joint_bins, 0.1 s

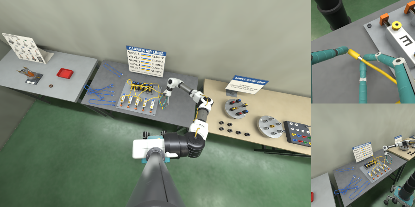R joints 60 36 -85 68 -72 89 -170, 420 -88 49, -56 35 -75, 82 38 -43, 25, tips 0 -43 200, 6 4 200, -6 3 200. Torso joints 499. Base. Head -2 69. Camera 33 -11 1138, 36 -1 -93, -4 -100 0

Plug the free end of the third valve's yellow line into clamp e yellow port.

125 118 134 111 125 143 126 35 128 128 128 128 128 128 128 128 128 128 128 128 128 128 128
